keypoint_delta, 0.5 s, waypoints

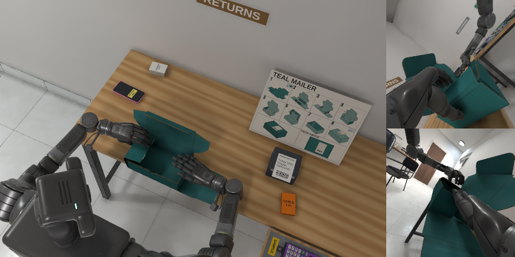R 51 1451 655, -53 81 25, -65 -59 48, 28, tips 48 106 75, 27 144 96, 4 153 102, -18 145 97, -40 122 85. L -142 1367 768, 70 72 -2, -67 67 32, 72, tips 15 6 124, 21 -80 126, 4 -80 126, -12 -82 122, -27 -82 110. Base. Camera 2257, 4 85 53, 100 -5 0

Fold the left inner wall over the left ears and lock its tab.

R500509502502504487497501495t502499500i500500500m500500500r500500500l497491508 L512501494490497512478531517t500485502i500502500m500500499r500506500l500503500 B500500500
